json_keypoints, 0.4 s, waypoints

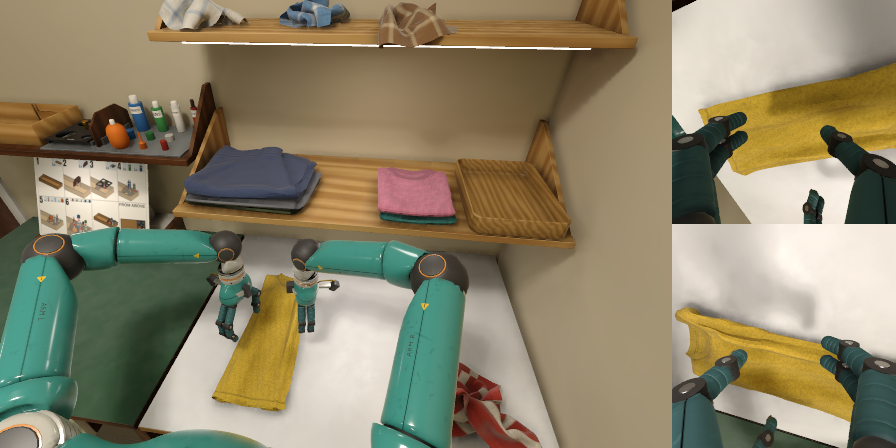R 544 -20 865, 11 12 -99, -95 -29 -15, 81, tips 0 -50 145, 12 49 147, -12 48 146. L 487 124 875, -9 -4 -100, 94 -33 -7, 81, tips 0 49 145, 12 -48 146, -12 -49 146. Base. Camera -28 -193 1601, 79 11 -60, 14 -99 -1
{"right": {"points": [530.8, -34.8, 983.8, 592.3, -5.3, 872.8, 496.5, -34.4, 858.1], "thumb": [0.0, -49.9, 145.4], "index": [11.5, 48.5, 146.5], "middle": [-11.5, 48.3, 146.4]}, "left": {"points": [497.9, 129.1, 994.7, 534.6, 107.4, 871.7, 439.6, 140.7, 878.9], "thumb": [0.0, 49.4, 145.3], "index": [11.5, -48.5, 146.5], "middle": [-11.5, -48.8, 146.4]}, "base": [0.0, 0.0, 0.000]}

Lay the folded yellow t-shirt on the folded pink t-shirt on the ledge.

{"right": {"points": [530.1, -0.1, 952.6, 577.6, 20.1, 833.0, 476.3, 18.2, 835.4], "thumb": [0.0, -49.8, 145.1], "index": [11.5, 48.9, 146.5], "middle": [-11.5, 48.7, 146.4]}, "left": {"points": [528.0, 143.0, 955.4, 575.6, 124.9, 835.5, 474.2, 126.4, 837.9], "thumb": [0.0, 49.7, 145.3], "index": [11.5, -48.8, 146.4], "middle": [-11.5, -49.2, 146.4]}, "base": [-0.1, 0.0, 0.000]}
